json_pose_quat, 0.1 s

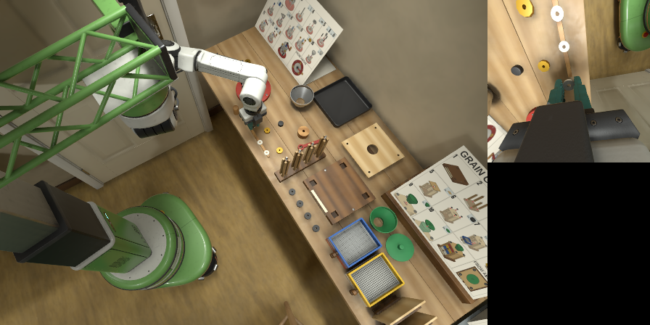R 653 0 82, 0 0 -100, -99 13 0, 21. Base. Camera 295 -491 1203, 19 32 -93, 80 -60 -4
{"arm": {"position": [0.653, 0.000, 0.082], "rotation": [0.001, -0.659, 0.752, 0.001], "gripper": 0.021}, "base": [0.000, 0.000, 0.000]}

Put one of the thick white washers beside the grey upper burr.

{"arm": {"position": [0.654, 0.001, 0.123], "rotation": [0.000, -0.659, 0.752, 0.002], "gripper": 0.000}}
